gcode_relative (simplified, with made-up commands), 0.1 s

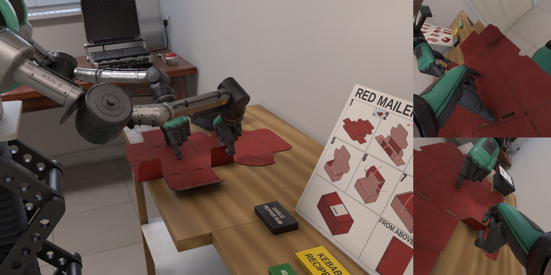R 570 -73 38, 12 1 -99, 4 100 2, 10, tips 18 29 106, 18 65 107, 6 43 75, -10 40 66, -21 39 60. L 454 74 13, 7 -1 -100, -5 100 -2, 72, tips 13 14 122, 14 -102 125, 6 -43 73, -10 -41 65, -21 -39 59. Base. Camera 199 -1184 543, 25 90 -36, 95 -30 -8

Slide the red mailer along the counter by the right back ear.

T1 G91 G1 X1.4 Y1.5 Z1.0 A0.0 B0.0 C0.0 S8.6
T1 M100 (thumb) 0.0 2.2 -0.1
T1 M100 (index) 0.0 -2.1 0.0
T2 G91 G1 X1.4 Y1.5 Z12.0 A0.0 B0.0 C0.0 S67.1
